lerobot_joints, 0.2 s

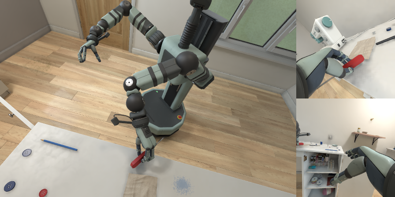R joints 144 60 26 105 -13 -19 -30, 549 -181 852, 11 79 -60, 88 20 43, 81, tips 13 -10 103, 18 89 104, 3 90 105, -11 90 102. L joints 132 2 18 75 81 -14 54, 583 368 809, 30 34 -89, 11 -94 -32, 17, tips 13 -25 104, 20 -54 105, 4 -54 105, -8 -36 47. Torso joints 431. Camera 716 444 1333, -46 -43 -78, -80 57 17
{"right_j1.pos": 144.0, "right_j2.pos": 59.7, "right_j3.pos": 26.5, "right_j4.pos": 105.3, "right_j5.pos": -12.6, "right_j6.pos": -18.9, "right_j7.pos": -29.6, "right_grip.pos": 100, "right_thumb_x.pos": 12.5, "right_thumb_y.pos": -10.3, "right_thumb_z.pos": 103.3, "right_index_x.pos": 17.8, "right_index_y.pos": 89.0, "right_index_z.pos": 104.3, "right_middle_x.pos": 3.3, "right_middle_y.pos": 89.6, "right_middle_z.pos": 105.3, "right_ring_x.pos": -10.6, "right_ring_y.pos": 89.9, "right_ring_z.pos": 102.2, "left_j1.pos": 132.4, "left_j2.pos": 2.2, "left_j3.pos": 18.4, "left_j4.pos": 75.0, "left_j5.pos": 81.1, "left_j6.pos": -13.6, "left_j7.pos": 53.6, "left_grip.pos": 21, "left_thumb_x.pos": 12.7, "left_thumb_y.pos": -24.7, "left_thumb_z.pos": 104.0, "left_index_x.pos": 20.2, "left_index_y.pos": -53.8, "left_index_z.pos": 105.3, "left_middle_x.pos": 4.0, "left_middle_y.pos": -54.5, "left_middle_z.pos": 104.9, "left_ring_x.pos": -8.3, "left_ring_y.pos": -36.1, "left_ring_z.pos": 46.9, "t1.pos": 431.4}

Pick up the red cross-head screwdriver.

{"right_j1.pos": 144.0, "right_j2.pos": 59.7, "right_j3.pos": 26.4, "right_j4.pos": 105.3, "right_j5.pos": -12.6, "right_j6.pos": -18.9, "right_j7.pos": -29.6, "right_grip.pos": 100, "right_thumb_x.pos": 12.5, "right_thumb_y.pos": -10.3, "right_thumb_z.pos": 103.3, "right_index_x.pos": 17.8, "right_index_y.pos": 89.0, "right_index_z.pos": 104.3, "right_middle_x.pos": 3.3, "right_middle_y.pos": 89.6, "right_middle_z.pos": 105.3, "right_ring_x.pos": -10.6, "right_ring_y.pos": 89.9, "right_ring_z.pos": 102.2, "left_j1.pos": 131.5, "left_j2.pos": 0.3, "left_j3.pos": 14.0, "left_j4.pos": 75.0, "left_j5.pos": 79.7, "left_j6.pos": -17.7, "left_j7.pos": 56.3, "left_grip.pos": 2, "left_thumb_x.pos": 16.7, "left_thumb_y.pos": -56.8, "left_thumb_z.pos": 88.9, "left_index_x.pos": 17.5, "left_index_y.pos": -36.7, "left_index_z.pos": 98.4, "left_middle_x.pos": 4.3, "left_middle_y.pos": -39.5, "left_middle_z.pos": 97.9, "left_ring_x.pos": -8.3, "left_ring_y.pos": -35.8, "left_ring_z.pos": 47.1, "t1.pos": 431.7}
